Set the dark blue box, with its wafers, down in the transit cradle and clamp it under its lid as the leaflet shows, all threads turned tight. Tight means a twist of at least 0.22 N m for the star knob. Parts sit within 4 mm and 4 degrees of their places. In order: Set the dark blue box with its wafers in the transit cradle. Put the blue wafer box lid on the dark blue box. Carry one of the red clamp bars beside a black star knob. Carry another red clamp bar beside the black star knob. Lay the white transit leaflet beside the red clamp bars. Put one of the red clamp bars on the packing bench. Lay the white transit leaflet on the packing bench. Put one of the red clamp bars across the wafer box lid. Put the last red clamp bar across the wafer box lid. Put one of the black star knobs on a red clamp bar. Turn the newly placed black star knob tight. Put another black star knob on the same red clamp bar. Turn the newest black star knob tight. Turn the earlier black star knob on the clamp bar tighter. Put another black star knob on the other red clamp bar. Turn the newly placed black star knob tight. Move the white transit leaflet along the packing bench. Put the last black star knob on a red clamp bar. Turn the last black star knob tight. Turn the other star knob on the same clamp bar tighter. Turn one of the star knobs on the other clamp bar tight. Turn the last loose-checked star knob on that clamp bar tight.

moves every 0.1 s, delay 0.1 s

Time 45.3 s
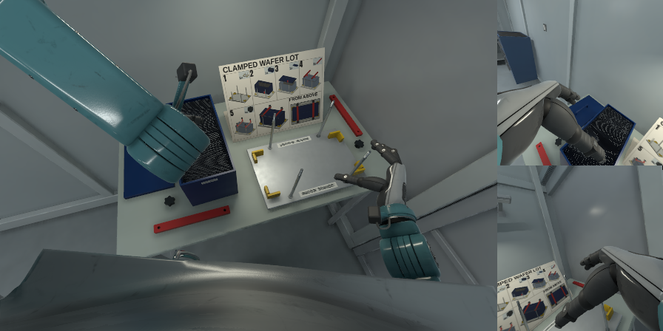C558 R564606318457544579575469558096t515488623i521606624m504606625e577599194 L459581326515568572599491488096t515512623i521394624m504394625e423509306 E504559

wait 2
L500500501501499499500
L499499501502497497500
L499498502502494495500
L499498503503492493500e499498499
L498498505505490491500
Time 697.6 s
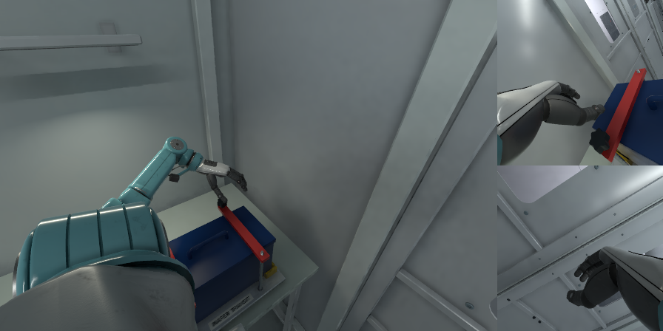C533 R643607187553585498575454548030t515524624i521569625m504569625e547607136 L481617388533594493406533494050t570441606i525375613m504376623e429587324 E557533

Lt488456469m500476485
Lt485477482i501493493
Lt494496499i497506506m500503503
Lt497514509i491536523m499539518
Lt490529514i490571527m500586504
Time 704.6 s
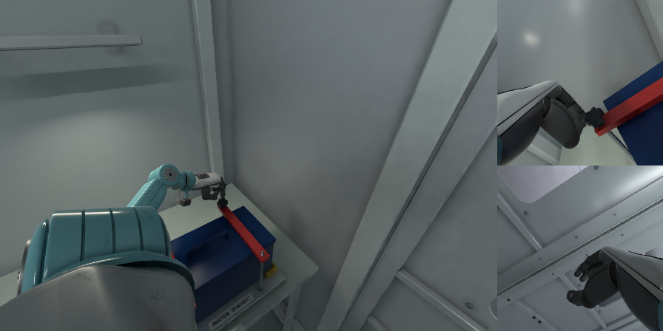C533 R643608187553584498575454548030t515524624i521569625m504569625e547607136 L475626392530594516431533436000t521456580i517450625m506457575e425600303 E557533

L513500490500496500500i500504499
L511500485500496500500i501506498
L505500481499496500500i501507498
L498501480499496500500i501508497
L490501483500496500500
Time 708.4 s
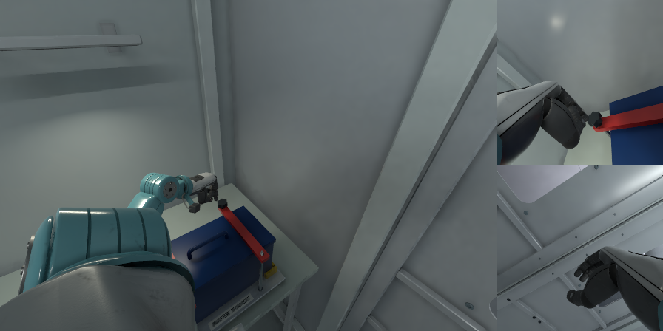C533 R643608187553585498575454548030t515524624i521569625m504569625e547607136 L470618382523594525458533415000t521456580i518453624m506457575e425605287 E557533

Lt496530542i500457503m498472543
Lt495553534i503451498m498448544
Lt496549516i502466495m499448527
Lt499529501i502479495m500466508
Lt500511497i503491497m500482500
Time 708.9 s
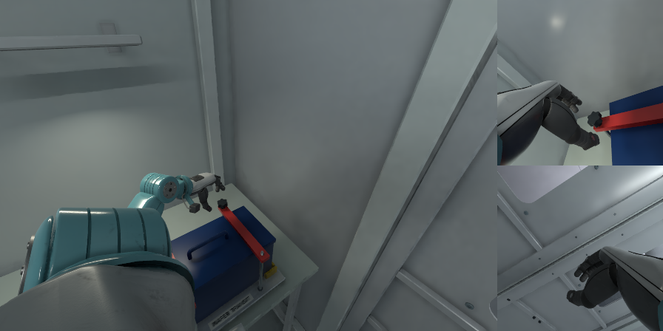C533 R643608187553585498575454548030t515524624i521569625m504569625e547607136 L470618382523594525458533415078t516501625i519403627m504412625e425605287 E557533

Lt500504499m500491500
hold
Lm500498500
hold
L501498500t500493502i500499500m500502500
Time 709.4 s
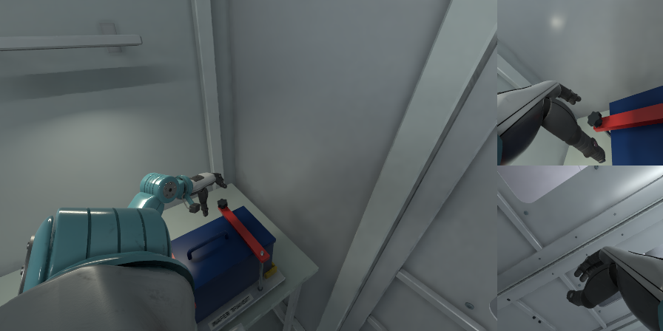C533 R643608187553585498575454548030t515524624i521569625m504569625e547607136 L470618382523594525458533415096t515512623i521399626m504394625e425605287 E557533

L506492501500499500500t500489501i500505500m500508500
L512485502t500487501i500509500m500512500
L524484503499498500500t500489500i500510500m500512500
L535487504498496501500t500490500i500509499m500512500
L542492506495491502500t500489500i500510500m500512500
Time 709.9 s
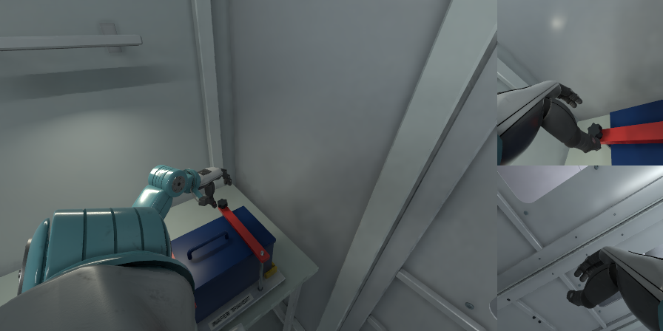C533 R643608187553584498575454548030t515524624i521569625m504569625e547607136 L480612383522594525461532413072t515496625i521410626m504408625e430607294 E557533

L544497508493486503500t500489500i500510500m500512500e539509534
L543503510492484504500t500498500i500501500m500501500e545507534
L540509511492483504500t500492499i500504499m500502499
L536515511492483504500t500498500i500504500m500504500
L533519510492484504500t500497500m500505500
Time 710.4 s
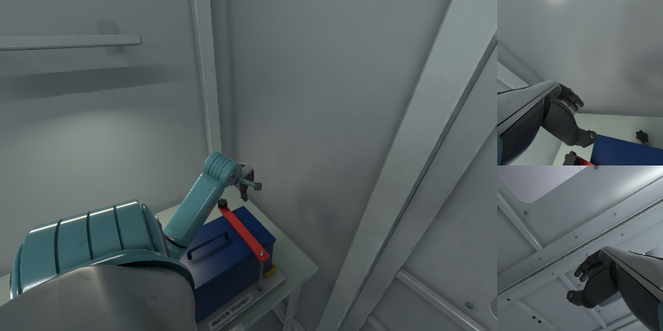C533 R643607187553585498575454548030t515524624i521569625m504569625e547607136 L499614388511598516483518403053t515486624i521418625m504417625e447609308 E557533

L527519508494487503500t500499500i500502500m500501500
L520517507495490503500t500490499i500506499m500502500
L516517506495491502500t499500500i500501500m500501500
L514516505496491502500t500502500i500499500
L509510503
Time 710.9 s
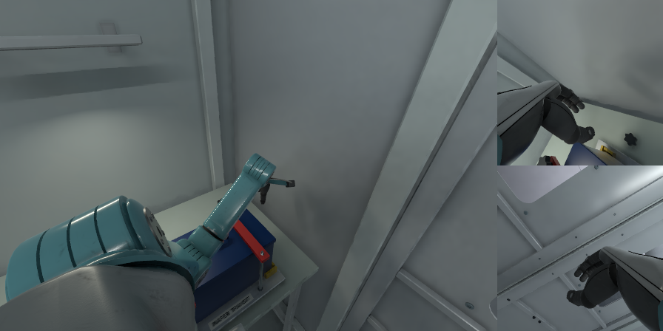C533 R643607187553584498575454548030t515524624i521569625m504569625e547607136 L511624392503600506506506400045t515482624i521423625m504421625e467608315 E557533

hold
L500500500500500500500
hold
Le497498503
Le485493511
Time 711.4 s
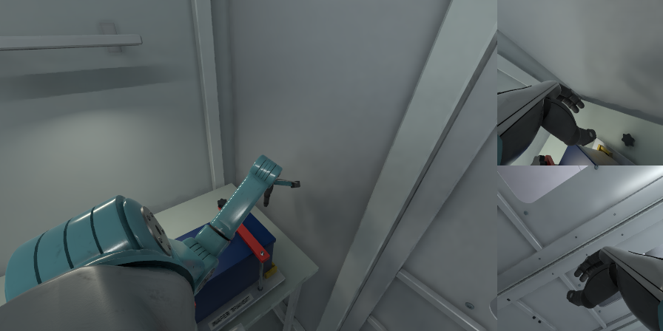C533 R643607187553585498575454548030t515524624i521569625m504569625e547607136 L512625392502600506508506400048t515484624i521422625m504421625e468608315 E557533

Le473486519
Le469480524
Le470476525
Le473473524
Le476470524
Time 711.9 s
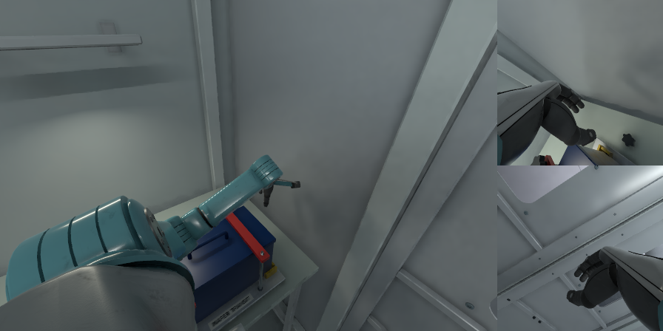C533 R643607187553585498575454548030t515524624i521569625m504569625e547607136 L512625392502600506508506400048t515484624i521422625m504421625e456601324 E557533

Le479468523
Le483467522
Le486466521
Le490466519
Le493466517
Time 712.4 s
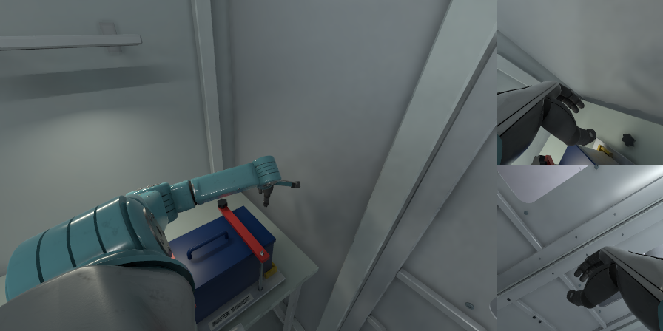C533 R643607187553585498575454548030t515524624i521569625m504569625e547607136 L512625392502600506508506400048t515484624i521422625m504422625e444580338 E557533

Le496467515
L500500500e498472512
Le500475510
Le500478508
Le501479507
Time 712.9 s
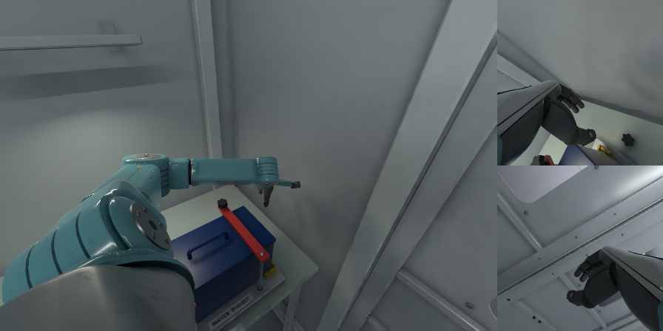C533 R643607187553585498575454548030t515524624i521569625m504569625e547607136 L512625392502600506508506400048t515484624i521422625m504421625e443568343 E557533

Le502482506
hold
L500500500
hold
hold
L504508503498496501500
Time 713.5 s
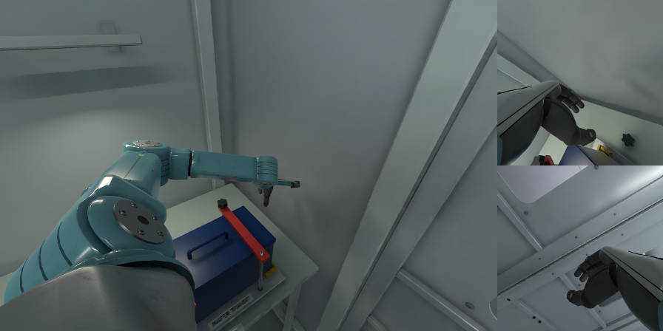C533 R643607187553585498575454548030t515524624i521569625m504569625e547607136 L512625392502600506507506400048t515484624i521422625m504421625e444561346 E557533

L508517505496492502500
L511521505495491502500
L511521505495491502500
L510526506495489502500
L508532506494486503500
